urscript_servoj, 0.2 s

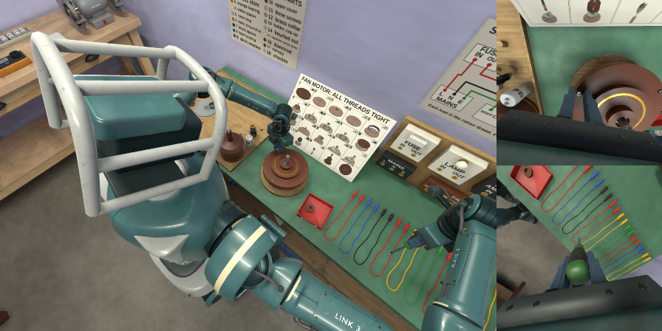R joints 115 83 -108 92 -87 97 -54, 401 -508 272, 0 0 -100, 89 -46 0, 29. L joints 86 13 -108 77 -89 71 51, 495 33 93, 0 0 -100, -22 -97 0, 17. Torso joints 449. Base. Camera -10 -288 928, 36 37 -85, 67 -74 -3
servoj([2.0136, 1.4466, -1.8886, 1.6064, -1.5113, 1.6931, -0.9424]) # right
rq_move(188) # right
servoj([1.5061, 0.2300, -1.8813, 1.3479, -1.5583, 1.2378, 0.8986]) # left
rq_move(216) # left
set_torso([0.449])
set_base([0.000, 0.000, 0.0000])

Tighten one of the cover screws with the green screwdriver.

servoj([2.0070, 1.4488, -1.8931, 1.6093, -1.5132, 1.6821, -0.9423]) # right
rq_move(254) # right
servoj([1.5068, 0.2286, -1.8972, 1.3471, -1.5551, 1.2218, 1.3790]) # left
set_torso([0.453])
set_base([0.000, 0.000, 0.0001])
